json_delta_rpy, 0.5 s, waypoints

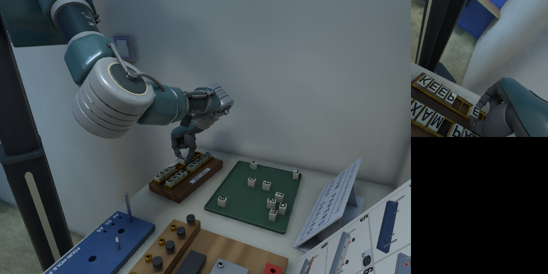R 300 -227 50, 0 1 -100, -34 94 1, 6, tips 15 32 124, 16 62 125, 6 45 63, -10 42 56, -22 41 51. Base. Camera -39 -849 439, 51 76 -41, 82 -57 -2

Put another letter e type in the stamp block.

{"arm": {"position": {"x": -0.1, "y": 0.2, "z": -1.4}, "grip": 0.10, "thumb": {"thumb_x": -0.1, "thumb_y": -3.0, "thumb_z": 0.2}, "index": {"index_x": -0.3, "index_y": 3.0, "index_z": 0.2}, "middle": {"middle_x": 0.0, "middle_y": 0.1, "middle_z": 0.0}, "ring": {"ring_x": -0.2, "ring_y": 0.3, "ring_z": -0.1}, "little": {"little_x": 0.8, "little_y": -0.8, "little_z": 0.5}}, "base": {"forward": 0.0, "left": 0.1, "turn_left": 0.0}}
